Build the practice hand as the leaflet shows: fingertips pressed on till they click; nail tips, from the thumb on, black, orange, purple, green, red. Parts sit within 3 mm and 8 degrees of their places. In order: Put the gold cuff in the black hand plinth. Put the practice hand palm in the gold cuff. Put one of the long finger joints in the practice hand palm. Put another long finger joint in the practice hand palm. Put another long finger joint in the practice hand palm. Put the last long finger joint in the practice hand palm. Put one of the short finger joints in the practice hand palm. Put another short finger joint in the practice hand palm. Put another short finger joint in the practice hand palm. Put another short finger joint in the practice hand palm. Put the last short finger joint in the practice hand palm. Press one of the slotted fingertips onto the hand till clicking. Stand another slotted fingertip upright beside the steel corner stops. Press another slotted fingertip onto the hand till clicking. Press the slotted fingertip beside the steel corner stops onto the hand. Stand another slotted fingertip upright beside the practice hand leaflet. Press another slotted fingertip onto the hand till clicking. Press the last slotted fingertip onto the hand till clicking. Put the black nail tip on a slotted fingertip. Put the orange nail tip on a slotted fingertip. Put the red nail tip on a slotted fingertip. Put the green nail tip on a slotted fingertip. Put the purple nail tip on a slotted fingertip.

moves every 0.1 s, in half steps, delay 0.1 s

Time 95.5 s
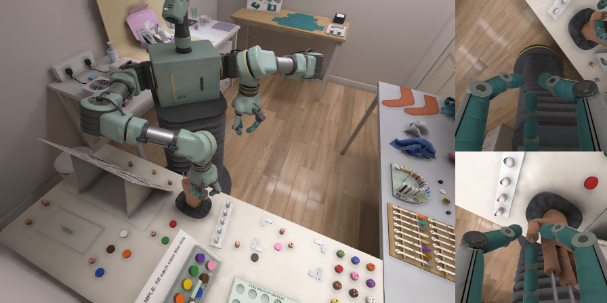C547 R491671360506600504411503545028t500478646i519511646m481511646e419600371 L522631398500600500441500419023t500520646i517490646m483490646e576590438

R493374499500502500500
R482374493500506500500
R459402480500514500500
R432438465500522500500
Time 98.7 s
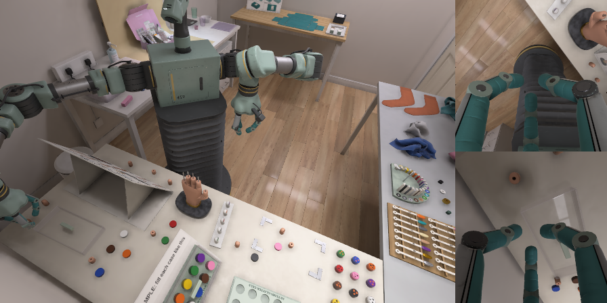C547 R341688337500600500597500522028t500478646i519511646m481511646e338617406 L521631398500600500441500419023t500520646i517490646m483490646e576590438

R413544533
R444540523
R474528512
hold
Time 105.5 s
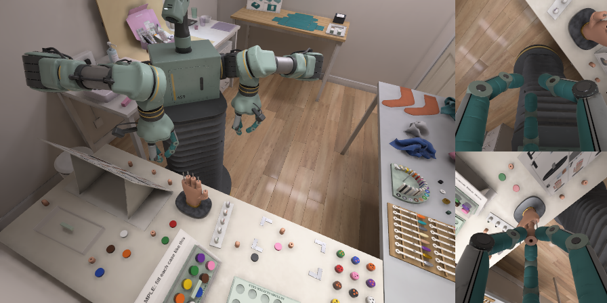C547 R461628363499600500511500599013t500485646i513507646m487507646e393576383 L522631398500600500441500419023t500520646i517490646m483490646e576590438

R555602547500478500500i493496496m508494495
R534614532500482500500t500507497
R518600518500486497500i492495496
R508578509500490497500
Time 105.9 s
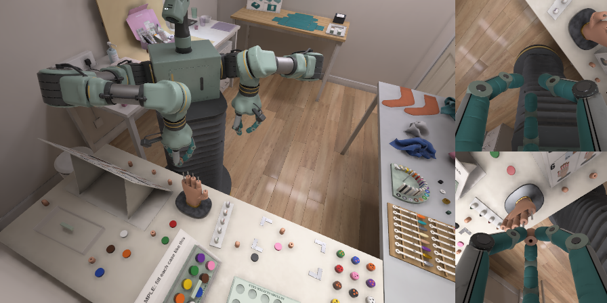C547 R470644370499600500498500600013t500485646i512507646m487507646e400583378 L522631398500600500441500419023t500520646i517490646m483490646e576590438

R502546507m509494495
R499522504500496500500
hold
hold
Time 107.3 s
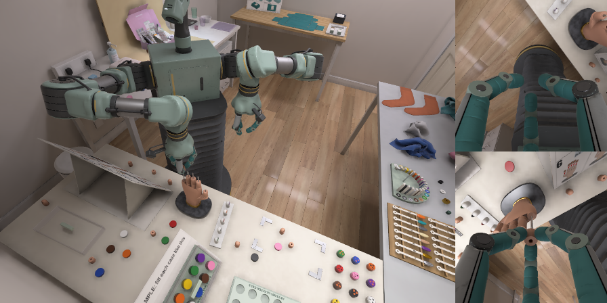C547 R471652370500600500494500600013t500485646i512507646m487507646e401590375 L522631398500600500441500419023t500520646i517490646m483490646e576590438

R500502506497502500500
R499506507
R499510507
R498512506
R497514503
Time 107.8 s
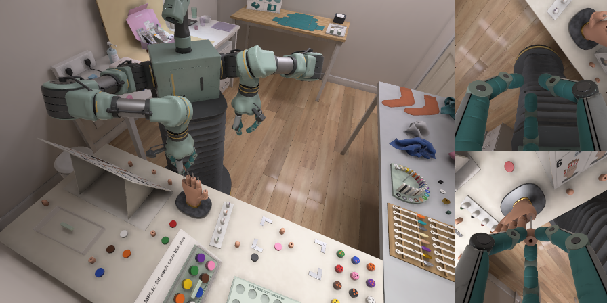C547 R471654371500600499495501600013t500485646i512507646m487507646e401590375 L522631398500600500441500419023t500520646i517490646m483490646e576590438

R499514502499500502500
R500512503
R500510503
hold
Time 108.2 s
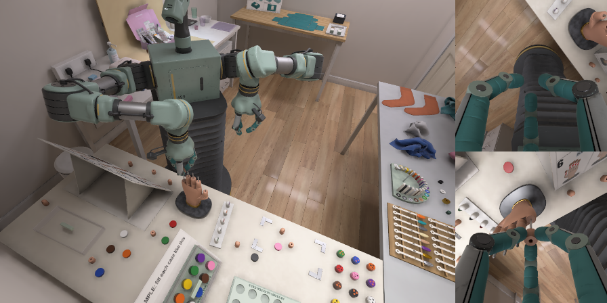C547 R470656371499600499495501600013t500485646i512507646m487507646e401592374 L522631398500600500441500419023t500520646i517490646m483490646e576590438

hold
hold
hold
R500512503
R500528503
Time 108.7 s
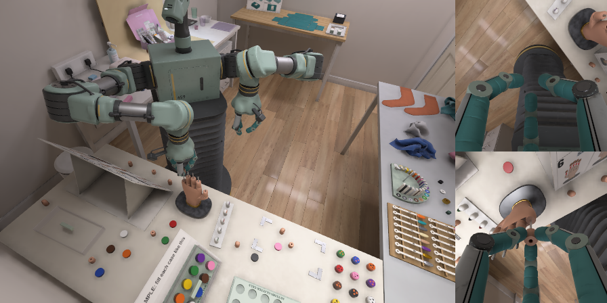C547 R470657371499600499495501600013t500485646i512507646m487507646e401592374 L522631398500600500441500419023t500520646i517490646m483490646e576590438

R500542503
R499546502
R499544502
R499538502t500506497i494497497m507495496
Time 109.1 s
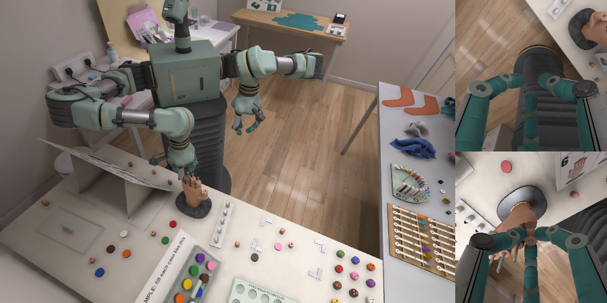C547 R471664371499600499495501600013t500485646i512507646m487507646e401596373 L522631398500600500441500419023t500520646i517490646m483490646e576590438

R499524502t500502499i498499499m503498499
Rt500499500i501500500m499500500
Rt500498500i502501500m498501500
Rt500497500i502501500m497501500
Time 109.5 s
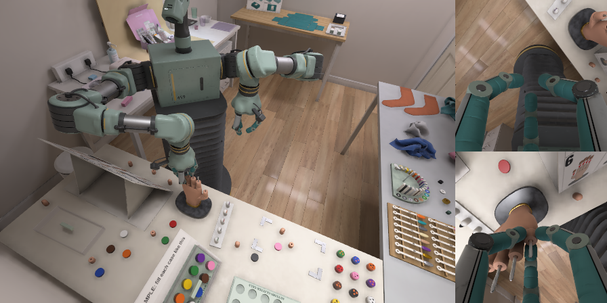C547 R470668371499600499495501600015t500484646i513507646m486508647e402599372 L522631398500600500441500419023t500520646i517490646m483490646e576590438

R500498503i502501500
Ri502501500m498501500
Rt500499500i502501500m499501500
R500494503i502501500m499501500
R500480503e502484504
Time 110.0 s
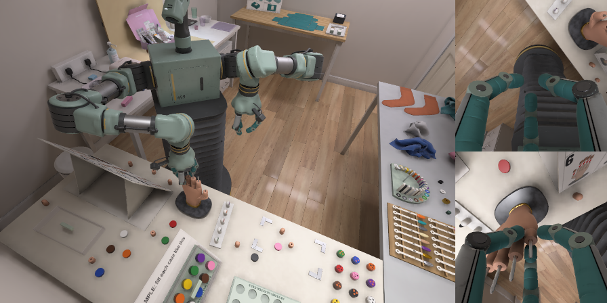C547 R471668371499600499495501600021t500481646i516509646m484509646e402599372 L522631398500600500441500419023t500520646i517490646m483490646e576590438

R500462503t500497500i503502500m498502500
R499438502500504500500m498502500
R497418500500508500500
R495396490500514500500
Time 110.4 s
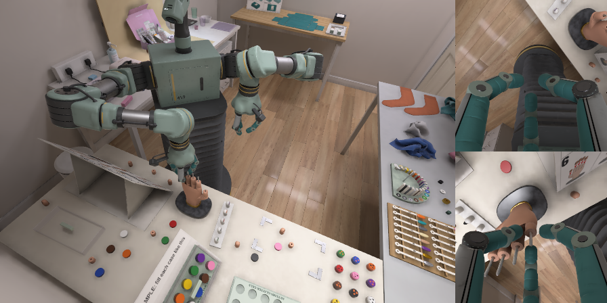C547 R471662371499600499496501600026t500479646i519510646m482511646e401595373 L522631398500600500441500419023t500520646i517490646m483490646e576590438

R492384475500522500500
R486394451500528500500
R483418427500532500500
R476458403500536500500
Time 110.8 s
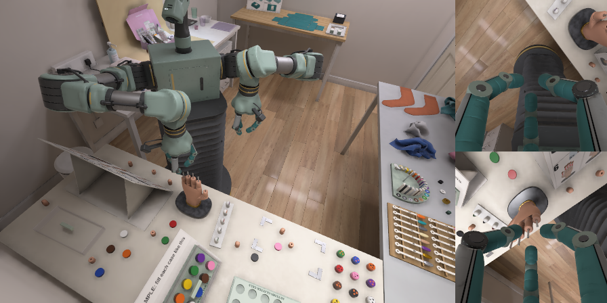C547 R469645365499600499508501600028t500478646i519511646m481511647e400586377 L522631398500600500441500419023t500520646i517490646m483490646e576590438

R472492386500540500500
R468522380500542500500
R464540382498544499500
R458548390498546499500
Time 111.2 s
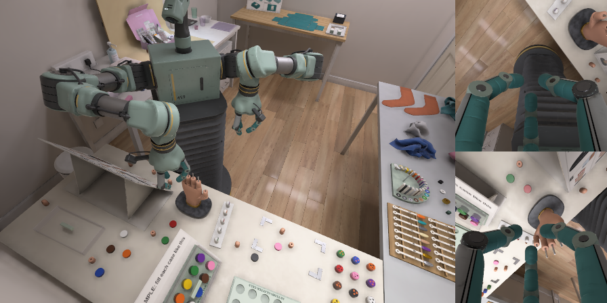C547 R465644347499600500530500595028t500478646i519511646m481511647e401585377 L522631398500600500441500419023t500520646i517490646m483490646e576590438

R450552399498548499500
R441556409500548500500
R433556416499548502500
R425558425497546500500
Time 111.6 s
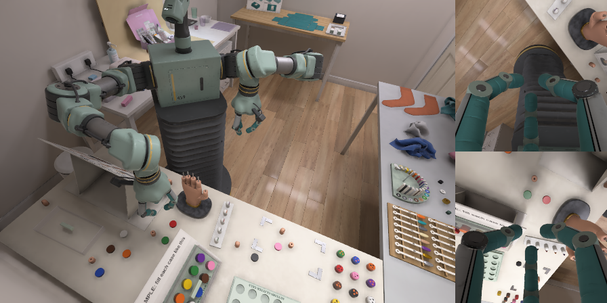C547 R457653330500600501554500584028t500478646i519511646m481511647e402592374 L522631398500600500441500419023t500520646i517490646m483490646e576590438

R417558434497546500500
R408558444498546499500
R403556453498548499500
R396556461500548500500
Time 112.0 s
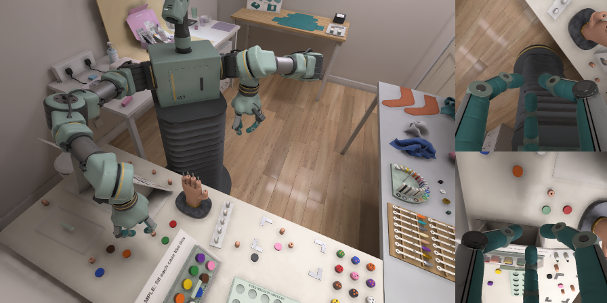C547 R444663319500600500574500567028t500478646i519511646m481511647e398600372 L522631398500600500441500419023t500520646i517490646m483490646e576590438

R390556468500546500500
R383556476500546500500
R380558483499544502500
R376556491497542500500
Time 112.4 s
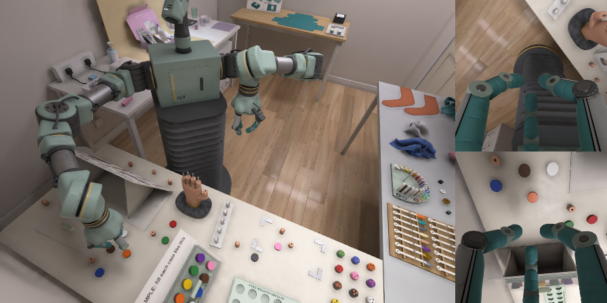C547 R426672313500600501589500545028t500478646i519511646m481511647e389607373 L521631398500600500441500419023t500520646i517490646m483490646e576590438

R376556496499540502500
R381558500500536500500
R394560504500530500500
R422556504500522500500
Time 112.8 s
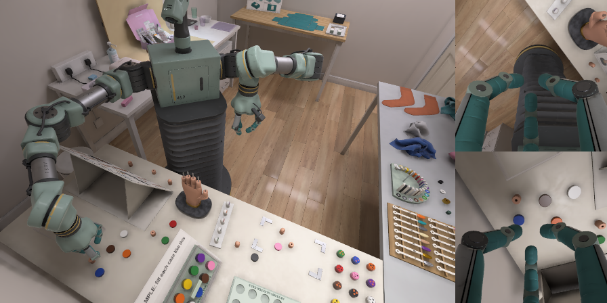C547 R406682311500600500597500524028t500478646i519511646m481511647e378613375 L521631398500600500441500419023t500520646i517490646m483490646e576590438

R452546504500514500500
R477530502
R492512503499504502500
hold
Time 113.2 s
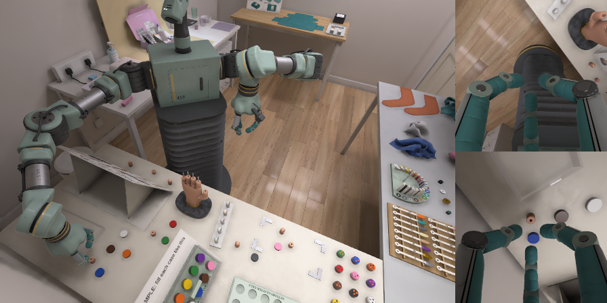C547 R397690311500600500599500516028t500478646i519511646m481511647e374618377 L521631398500600500441500419023t500520646i517490646m483490646e576590438

hold
hold
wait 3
R505496504
hold
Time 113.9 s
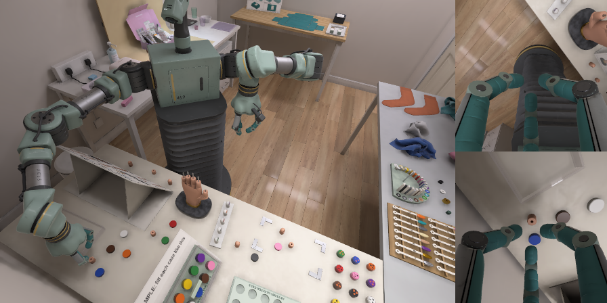C547 R397690311500600500599500515028t500478646i519511646m481511647e373618377 L521631398500600500441500419023t500520646i517490646m483490646e576590438

hold
hold
hold
Re511494496
hold
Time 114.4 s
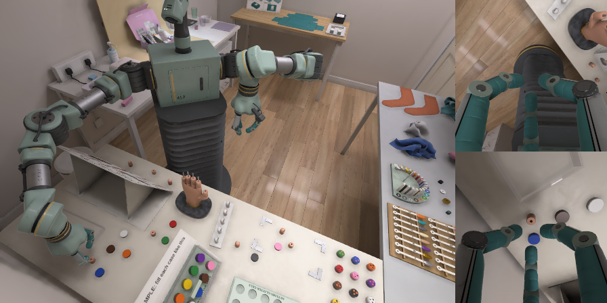C547 R397690311500600500599500515028t500478646i519511646m481511647e373618377 L521631398500600500441500419023t500520646i517490646m483490646e576590438

Re514484496
Re517478496
Re521472494
hold
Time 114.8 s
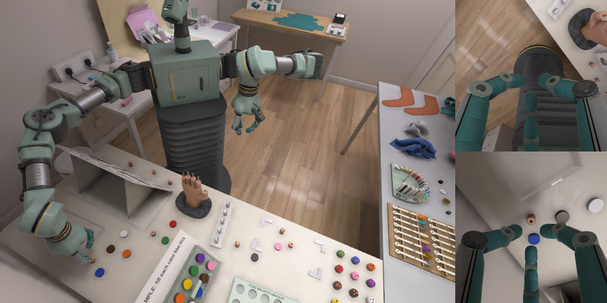C547 R397690311500600500599500515028t500478646i519511646m481511647e374616377 L521631398500600500441500419023t500520646i517490646m483490646e576590438

hold
hold
hold
hold
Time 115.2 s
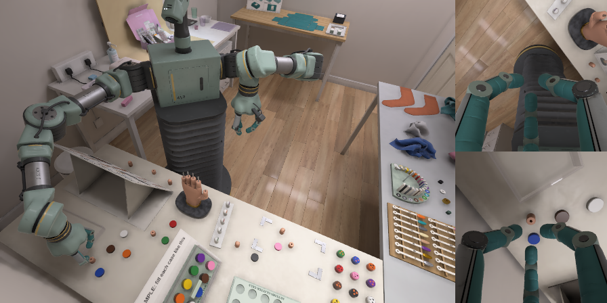C547 R397690311500600500599500515028t500478646i519511646m481511647e375613377 L521631398500600500441500419023t500520646i517490646m483490646e576590438

R500508503
R500522503
R500532503
R500532503
R500520503
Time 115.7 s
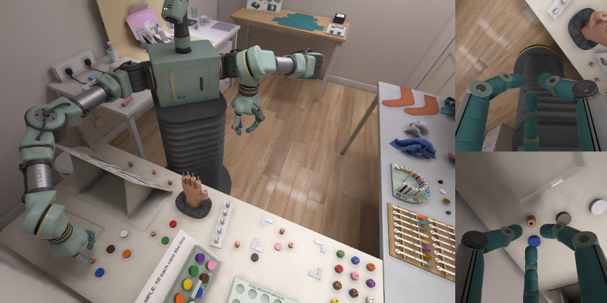C547 R397694311500600500599500515028t500478646i519511646m481511647e376615376 L521631398500600500441500419023t500520646i517490646m483490646e576590438

R502510504
hold
hold
hold
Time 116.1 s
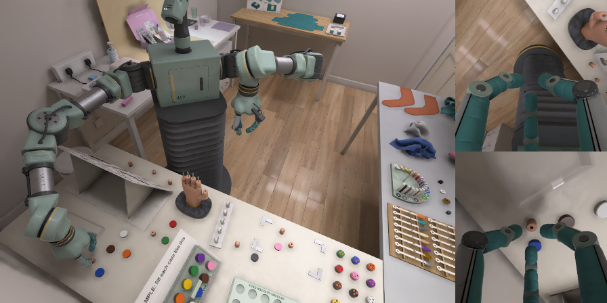C547 R397697311500600500599500515028t500478646i519511646m481511647e376617376 L521631398500600500441500419023t500520646i517490646m483490646e576590438

R503508503501498498500
R504520501
R504532501
R503536503
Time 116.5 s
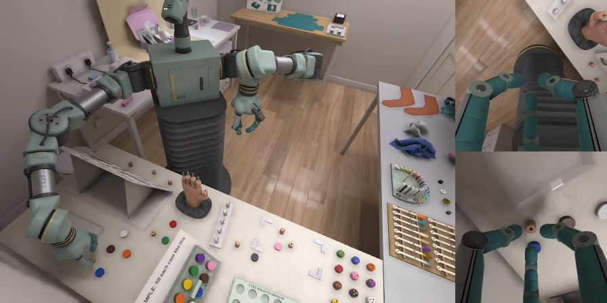C547 R398699311500600501599500516028t500478646i519511646m481511647e377618376 L521631398500600500441500419023t500520646i517490646m483490646e576590438

R502532504
R502526504
R500518503
R500512503
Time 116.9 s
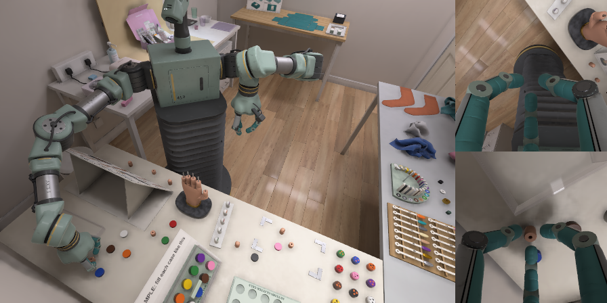C547 R398705311501600501599499516028t500478646i519511646m481511647e378621375 L521631398500600500441500419023t500520646i517490646m483490646e576590438

hold
hold
hold
Rt500504500i496498500m504497500
hold
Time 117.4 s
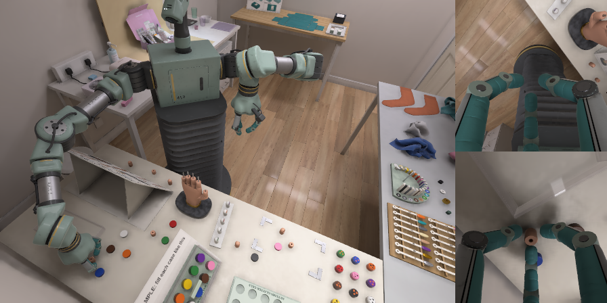C547 R398706311501600501599499516028t500478646i519511646m481511647e378623375 L521631398500600500441500419023t500520646i517490646m483490646e576590438

Rt500504500m504497500
Rt500504500i496498500m505498500
Rt500504500i496498500m505498500
Rt500504500m505498500
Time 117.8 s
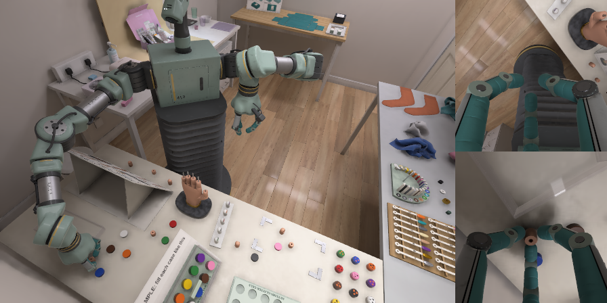C547 R398706311501600501599499516018t500483646i515509646m486508647e378623375 L521631398500600500441500419023t500520646i517490646m483490646e576590438

Rt500499500i499500500m501499499
Rt500503498i495497497m505497496
Rt500506497i491495495m509494495
Rt500509496i489494494m511494494
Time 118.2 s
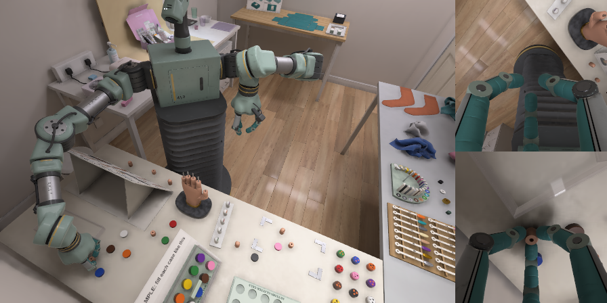C547 R398706311501600501599499516015t500484646i514508647m487507647e378623375 L521631398500600500441500419023t500520646i517490646m483490646e576590438

R502488504m510494495
R503470505
R513444506499496502500i491494495
R532418512499490502500
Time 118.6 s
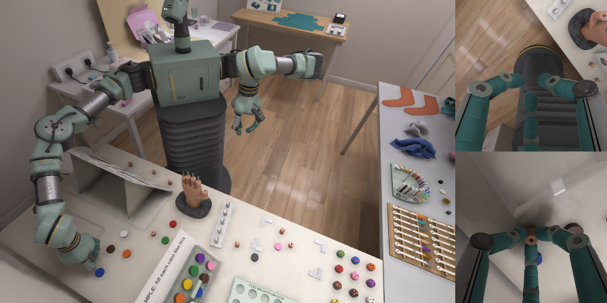C547 R398705311501600501599499516013t500485646i513508646m488506646e378622375 L521631398500600500441500419023t500520646i517490646m483490646e576590438

R558406518500482500500
R584406525500476500500
R603414531500472500500
R616424534500470500500e543446493
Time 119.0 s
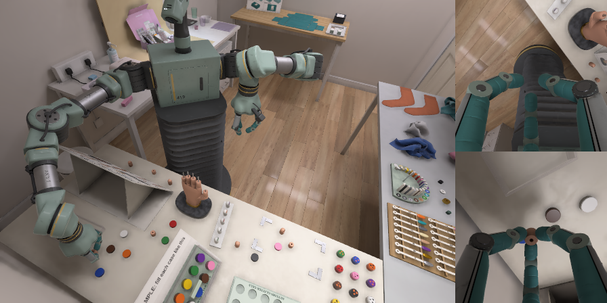C547 R405692313500600500597500524013t500485646i513507646m489506646e378613376 L521631398500600500441500419023t500520646i517490646m483490646e576590438

R619432539500466500500
R620436548500464500500
R617438554500462500500
R614436561500462500500
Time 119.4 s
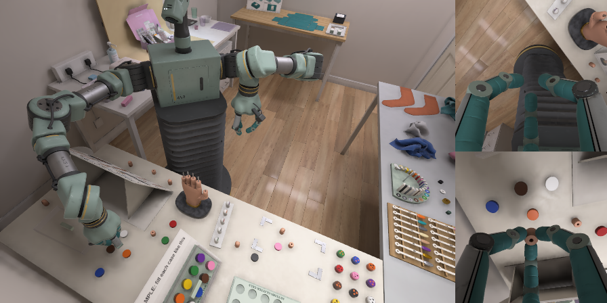C547 R424680319500600500591500541013t500485646i513507646m489506646e384604375 L521631398500600500441500419023t500520646i517490646m483490646e576590438

R611436567500462500500
R607436571500460500500
R604438579501460498500
R601438582501460498500i491493495m509495495
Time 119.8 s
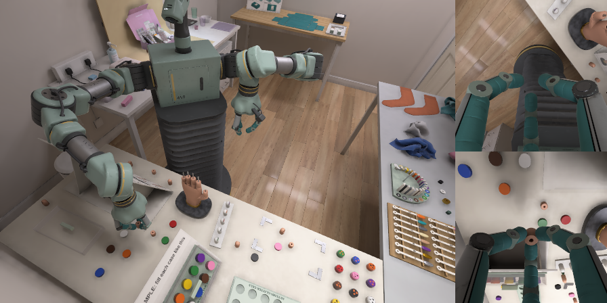C547 R443671329500600500580500560013t500485646i513507646m489506646e390597375 L521631398500600500441500419023t500520646i517490646m483490646e576590438

R597438586501462498500
R593438591500464500500
R591438594500466500500
R586438596500468500500
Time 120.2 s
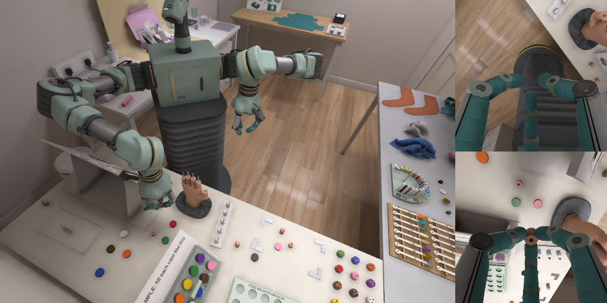C547 R459661342500600500565500576013t500485646i513507646m489507646e397590376 L522631398500600500441500419023t500520646i517490646m483490646e576590438

R581442593500472500500
R573446587500476500500
R561454576500482500500
R549462566501486498500e542470512
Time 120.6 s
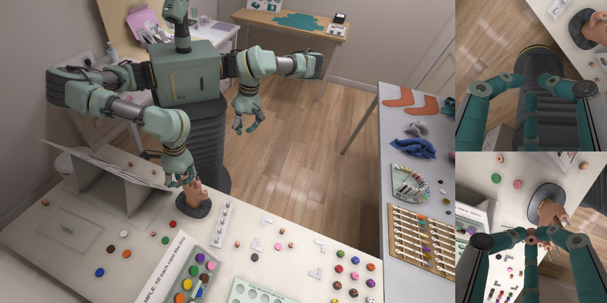C547 R472651357500600499551500586013t500485646i513507646m489507646e405583378 L522631398500600500441500419023t500520646i517490646m483490646e576590438

R535470548501490498500e531478511
R519482530
hold
R500496506
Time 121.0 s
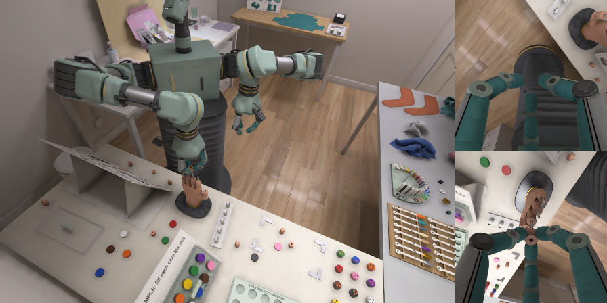C547 R479646366500600500545500589013t500485646i513507646m489507646e410578380 L522631398500600500441500419023t500520646i517490646m483490646e576590438

hold
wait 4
R496500502
hold
hold
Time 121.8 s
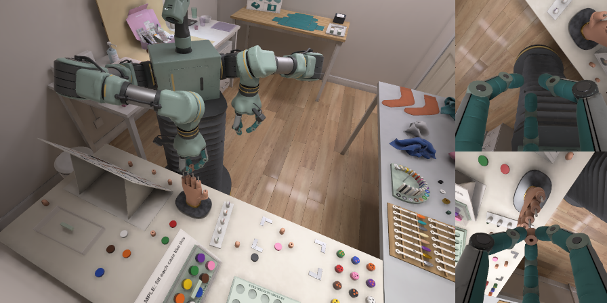C547 R479646366501600500545500589013t500485646i513507646m489507646e410578380 L522631398500600500441500419023t500520646i517490646m483490646e576590438

R499498502
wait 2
R504500501500502506500i491492495m508496496
R507504498503502508500
R507506498
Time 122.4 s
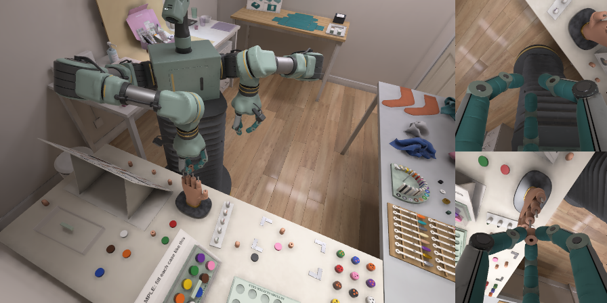C547 R479647366500600500545500589013t500485646i513507646m489507646e411578380 L522631398500600500441500419023t500520646i517490646m483490646e576590438

R504508501502502504500
R500508503
R497510503499500502500
R497512503
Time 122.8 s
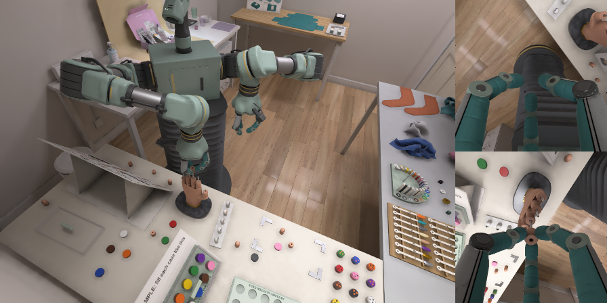C547 R480648366497600502546500589013t500485646i514506646m489507646e414579379 L522631398500600500441500419023t500520646i517490646m483490646e576590438

R499512502
R499512502i490494494m507494496
R499510502
R499506502
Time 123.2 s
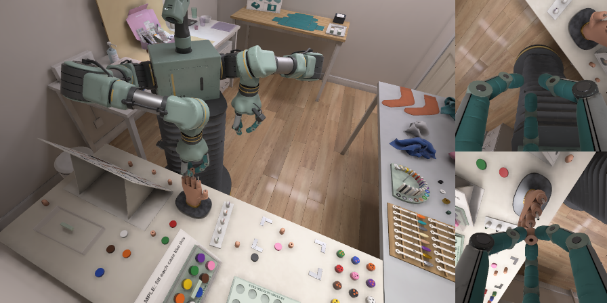C547 R480650366496600501546501589013t500485646i514506646m489507646e414580379 L522631398500600500441500419023t500520646i517490646m483490646e576590438

hold
hold
hold
R500510503
R500522503
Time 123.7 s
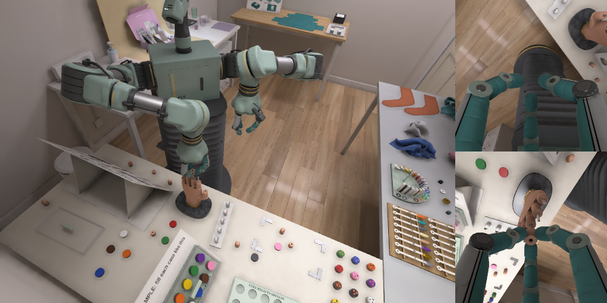C547 R480651366496600501546501589013t500485646i513507646m488506646e414580379 L522631398500600500441500419023t500520646i517490646m483490646e576590438

R499530502
R499530502t500507497i494495496m506497497
R497522503t500502499i498498499m502499499
Rt500499500i501500500m499500500
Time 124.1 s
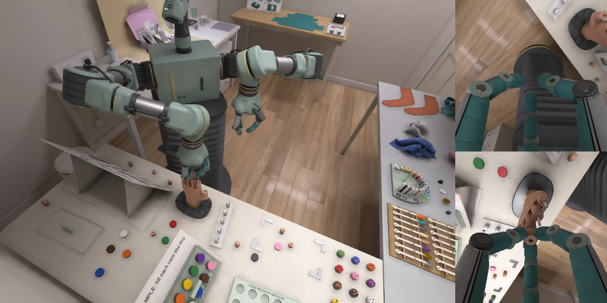C547 R480656366496600501546501589013t500485646i513507646m488506646e414583377 L522631398500600500441500419023t500520646i517490646m483490646e576590438

Rt500498500i501501500m498501500
Rt500497500i502501500m497501500
hold
hold
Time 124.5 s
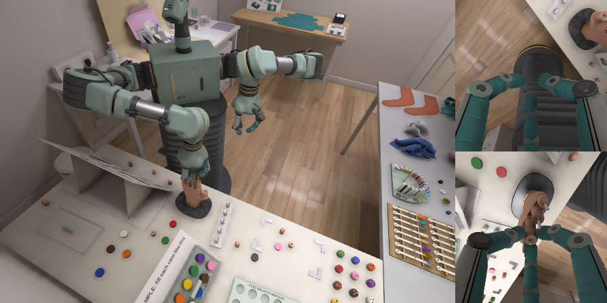C547 R480657366496600501546501589017t500483646i515508646m486508646e414584377 L522631398500600500441500419023t500520646i517490646m483490646e576590438

Ri501501500m498502500
R499496502t500499500m498502500 L502498504t500501500i502499500m499499500
R499482502i501501500 L511498515500498500500
R500464503t500497500i503502500m497502500 L526498528500496500500
R498446509 L549496550500490500500
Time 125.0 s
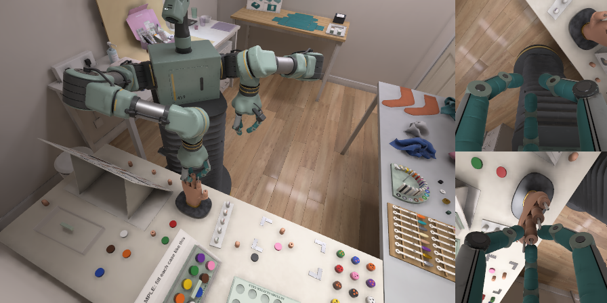C547 R480657366496600501546501589022t500481646i516509646m484509646e414583377 L522631398500600500441500419024t500520646i518490646m483490646e576590439

R493438520 L570496571500484500500m499500500
R483454538 L587496586500478500500
R473478559 L596498594500474500500
R462516578 L599498596500470500500
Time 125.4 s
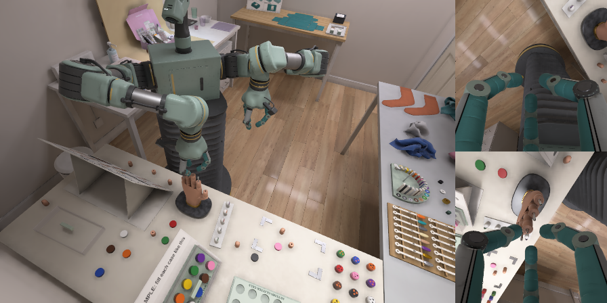C547 R479649368496600501546501589027t500478646i519511646m481511646e413578379 L532631408500600500447500415026t500520646i518489646m482490646e585591449

R455546588 L598498598501468498500
R453570591 L598498598501468498500
R454584590 L596498596501468498500
R459594581 L595498592501472498500
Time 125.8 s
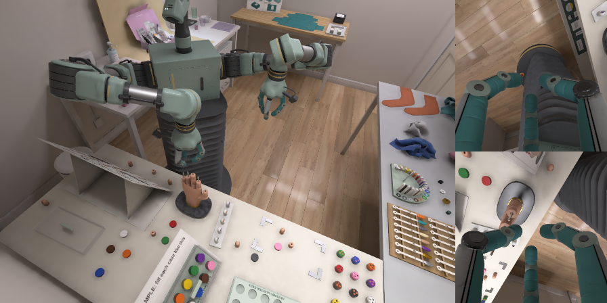C547 R473654381496600501546501589027t500478646i519511646m481511646e406580379 L549631424500600500463500407026t500520646i518489646m482490646e596594470

R464604572 L589498587500476500500
R473608556 L572498570500484500500
R478606541e517566475 L551498552500490500500
R486588525e515554479 L526498531
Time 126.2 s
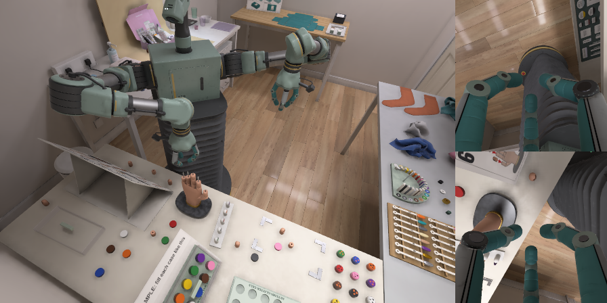C547 R467671393496600501546501589027t500478646i519511646m481511646e405589375 L564631438499600499477499403026t500520646i518489646m482490646e602599491

R491566513
R495538506
L499496502501500498500
hold
